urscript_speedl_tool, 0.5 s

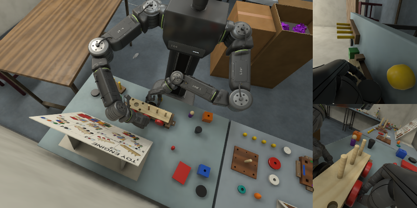R -14 764 304, 13 94 32, 93 0 -37, 0, tips 12 34 104, 15 43 105, 5 36 57, -8 34 51, -18 34 46. L 21 767 393, -21 71 -67, 96 0 -30, 31, tips 13 -10 105, 13 -69 106, 5 -37 53, -8 -36 47, -18 -35 43. Base. Camera 801, 5 89 46, 100 -6 0

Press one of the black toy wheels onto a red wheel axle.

speedl(in_tool([0.000, 0.000, 0.000, 0.00, 0.00, 0.00]), a=5) # right
rq_move(254) # right
set_thumb([0.000, 0.000, 0.000]) # right
set_index([0.001, 0.002, 0.000]) # right
set_middle([0.000, 0.000, 0.000]) # right
set_ring([0.000, 0.000, 0.000]) # right
set_little([0.000, 0.000, 0.000]) # right
speedl(in_tool([0.005, 0.002, -0.006, 0.00, 0.00, 0.00]), a=5) # left
rq_move(136) # left
set_thumb([0.000, 0.004, 0.000]) # left
set_index([-0.001, -0.005, 0.000]) # left
set_middle([0.000, 0.000, 0.014]) # left
set_ring([0.000, 0.003, 0.009]) # left
set_little([-0.001, 0.003, 0.007]) # left
set_base([0.000, 0.000, 0.000])
